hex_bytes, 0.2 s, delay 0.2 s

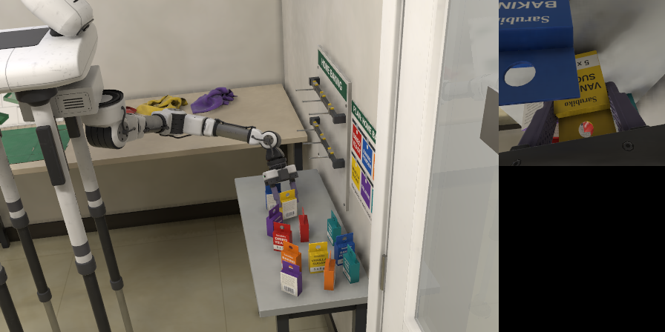R 63 1023 1576, 21 83 -52, 93 0 37, 55. Base. Camera 1093, -3 48 87, 100 7 0

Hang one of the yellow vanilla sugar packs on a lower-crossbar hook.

7688685EA77B86A6F683A800800800
